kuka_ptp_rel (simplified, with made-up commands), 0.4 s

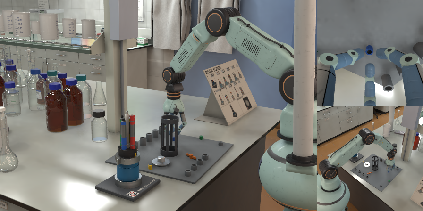R joints 15 52 83 2 42 -24, 555 -152 852, -1 0 -100, 99 13 -1, 24, tips 0 -20 146, 17 10 146, -17 10 146. Torso joints 313. Base. Camera -303 1311 1446, 52 -81 -27, -84 -54 1

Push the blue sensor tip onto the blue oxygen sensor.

PTP_REL {A1 0.03, A2 0.59, A3 -0.15, A4 0.02, A5 -0.43, A6 -0.05}
GRIP(24.0)
